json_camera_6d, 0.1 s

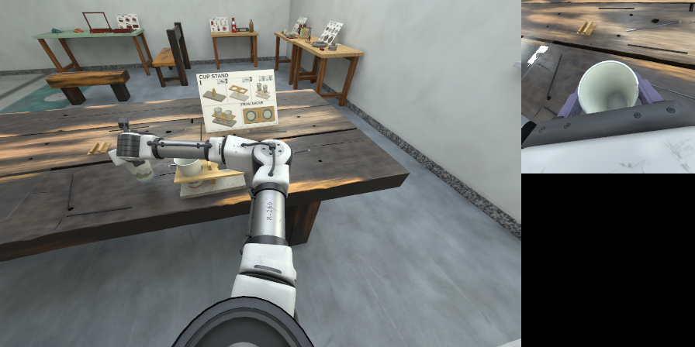R -457 -66 673, -57 1 82, 72 -47 50, 80. Base. Camera 562, 0 -73 -68
{"arm": {"position": [-0.457, -0.066, 0.673], "rotation": [-0.394, -0.881, -0.264, 0.724, -0.474, 0.501], "gripper": 0.080}, "base": [0.000, 0.000, 0.000]}

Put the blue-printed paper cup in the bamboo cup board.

{"arm": {"position": [-0.457, -0.073, 0.667], "rotation": [-0.392, -0.881, -0.264, 0.725, -0.473, 0.501], "gripper": 0.080}, "base": [0.000, 0.000, 0.000]}
